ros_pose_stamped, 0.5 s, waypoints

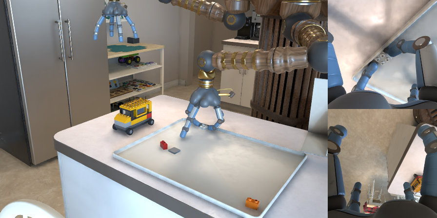R 752 -350 1233, 0 0 -100, 0 100 0, 195, tips 0 -110 179, 109 0 179, 0 109 179, -109 0 179. L 537 271 921, 0 0 -100, -47 88 0, 42, tips 0 31 163, 145 0 159, 0 -31 163, -146 0 158. Base. Camera 1128 1309 1439, -35 -87 -35, -93 37 1
right_pose: {position: {x: 0.7515, y: -0.3500, z: 1.2329}, orientation: {x: 0.000, y: -1.000, z: 0.001, w: 0.001}}
right_gripper: {position: 0.1954}
right_thumb: {thumb_x: 0.0000, thumb_y: -0.1096, thumb_z: 0.1789}
right_index: {index_x: 0.1094, index_y: 0.0000, index_z: 0.1790}
right_middle: {middle_x: 0.0000, middle_y: 0.1094, middle_z: 0.1790}
right_ring: {ring_x: -0.1094, ring_y: 0.0000, ring_z: 0.1790}
left_pose: {position: {x: 0.5372, y: 0.2707, z: 0.9213}, orientation: {x: 0.244, y: -0.970, z: 0.001, w: 0.001}}
left_gripper: {position: 0.0420}
left_thumb: {thumb_x: 0.0000, thumb_y: 0.0309, thumb_z: 0.1626}
left_index: {index_x: 0.1445, index_y: 0.0000, index_z: 0.1590}
left_middle: {middle_x: 0.0000, middle_y: -0.0307, middle_z: 0.1628}
left_ring: {ring_x: -0.1458, ring_y: 0.0000, ring_z: 0.1576}
base: {forward: 0.0000, left: 0.0000, turn_left: 0.000}

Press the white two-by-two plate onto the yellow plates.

right_pose: {position: {x: 0.7514, y: -0.3499, z: 1.2330}, orientation: {x: 0.000, y: -1.000, z: 0.000, w: 0.002}}
left_pose: {position: {x: 0.5373, y: 0.2707, z: 0.9214}, orientation: {x: 0.244, y: -0.970, z: 0.001, w: 0.000}}
left_gripper: {position: 0.0249}
left_thumb: {thumb_x: 0.0000, thumb_y: 0.0220, thumb_z: 0.1627}
left_index: {index_x: 0.1463, index_y: 0.0000, index_z: 0.1577}
left_middle: {middle_x: 0.0000, middle_y: -0.0218, middle_z: 0.1629}
left_ring: {ring_x: -0.1454, ring_y: 0.0000, ring_z: 0.1579}
